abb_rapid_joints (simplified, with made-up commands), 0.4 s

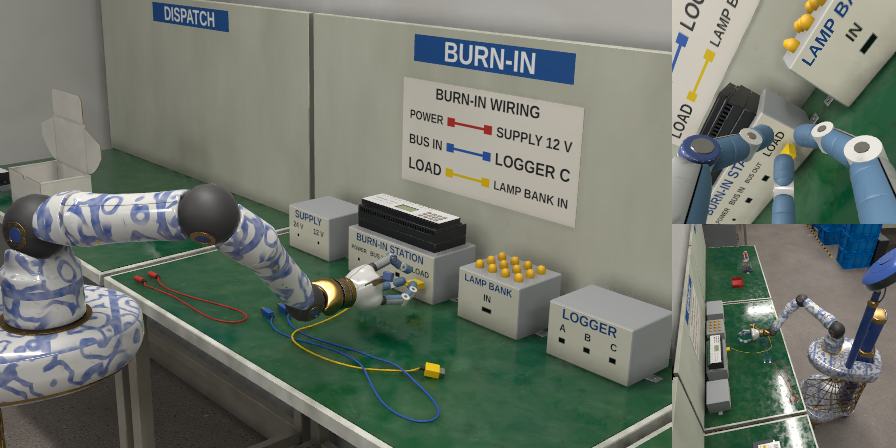R joints 41 76 45 97 -44 -47 155, 750 35 895, 93 37 -6, -4 -6 -100, 20, tips 0 -18 146, 16 9 146, -16 9 146. Torso joints 518. Base. Camera 128 -1620 1572, 26 92 -30, 96 -28 0
MoveAbsJ [40.8,75.8,44.7,97.3,-44.5,-46.6,155.4], v10, fine, tool0;
g_MoveTo 20.1;
Set_thumb [0.0,-18.2,146.4];
Set_index [15.8,8.7,146.3];
Set_middle [-15.6,8.8,146.4];
Set_torso [518.2];
Set_base [0.0,0.0,0.0];

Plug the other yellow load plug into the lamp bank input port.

MoveAbsJ [41.0,75.9,44.7,97.0,-44.9,-46.4,155.8], v10, fine, tool0;
Set_index [15.8,8.6,146.4];
Set_middle [-15.6,8.6,146.5];
Set_base [3.0,-9.2,-0.1];
